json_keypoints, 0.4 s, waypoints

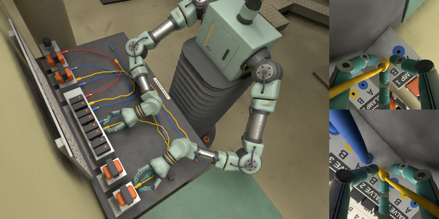R 641 -9 50, 93 -13 -34, 3 96 -29, 24, tips 0 -19 147, 17 10 147, -17 10 147. L 639 290 49, 93 14 -34, -3 96 29, 24, tips 0 20 146, 17 -10 146, -17 -10 147. Base. Camera 732 379 962, -36 -33 -87, -83 53 15
{"right": {"points": [529.6, 6.4, 90.7, 640.8, -29.8, 56.1, 641.9, 11.9, 43.5], "thumb": [0.0, -19.4, 146.7], "index": [17.3, 10.2, 146.9], "middle": [-17.1, 10.1, 146.6]}, "left": {"points": [527.6, 273.7, 90.1, 638.5, 310.9, 55.6, 640.0, 269.1, 43.0], "thumb": [0.0, 19.6, 146.5], "index": [17.3, -10.1, 146.3], "middle": [-17.3, -9.8, 146.5]}, "base": [0.0, 0.0, 0.000]}

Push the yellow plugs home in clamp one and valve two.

{"right": {"points": [529.7, 6.3, 90.7, 641.2, -18.6, 52.7, 641.7, 0.5, 46.9], "thumb": [0.0, -10.8, 146.8], "index": [9.2, 5.4, 147.1], "middle": [-9.7, 5.3, 146.8]}, "left": {"points": [527.7, 273.8, 90.2, 638.8, 305.5, 54.0, 639.9, 274.7, 44.7], "thumb": [0.0, 11.1, 146.5], "index": [10.9, -6.9, 146.4], "middle": [-15.5, -8.8, 145.8]}, "base": [0.0, 0.2, 0.000]}
